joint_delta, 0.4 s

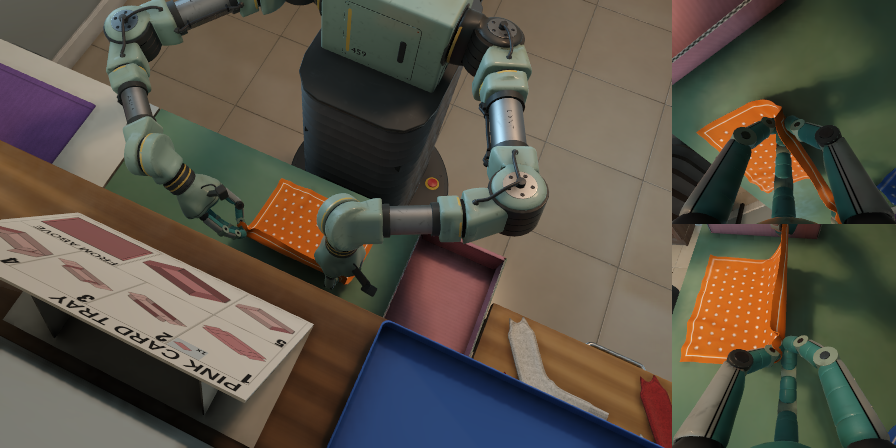R joints 84 44 -86 91 -79 67 -135, 546 -104 92, 3 71 -70, 89 -34 -31, 0, tips 0 -6 146, 11 0 148, 4 5 143. L joints 101 27 -101 92 -114 99 35, 543 121 96, 7 0 -100, 100 2 7, 0, tips 0 9 149, 5 -3 148, -5 -4 149. Torso joints 250. Base. Camera 876 246 1191, -36 -15 -92, -44 90 3

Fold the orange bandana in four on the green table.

R509566505657451438610535t500525483i464485471m520481478 L523546517664457502622542t500470480i468519470m536522467 B500500500
